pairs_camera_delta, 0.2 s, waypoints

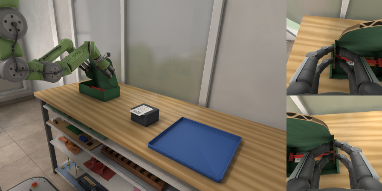R -227 -145 1276, 38 56 73, 76 26 -60, 0, tips 18 -7 146, 18 6 146, -18 6 145, -18 -7 146. L -438 -209 1427, 35 55 76, 82 22 -53, 0, tips 19 8 145, 18 -5 145, -18 -6 145, -18 7 146. Base. Camera 508, 3 -93 -36

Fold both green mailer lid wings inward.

R: position x=-10 y=+17 z=-4 rotation rx=+7.4 ry=+2.8 rz=-3.8 thumb thumb_x=+0 thumb_y=+15 thumb_z=-8 index index_x=+0 index_y=-23 index_z=-13 middle middle_x=+0 middle_y=-23 middle_z=-13 ring ring_x=+0 ring_y=+22 ring_z=-12 | L: position x=-6 y=+17 z=-7 rotation rx=+6.7 ry=+1.4 rz=-5.9 thumb thumb_x=+0 thumb_y=-14 thumb_z=-7 index index_x=+0 index_y=+21 index_z=-11 middle middle_x=+0 middle_y=+22 middle_z=-12 ring ring_x=+0 ring_y=-23 ring_z=-12 | base forward=+0 left=+0 turn_left=+0.0
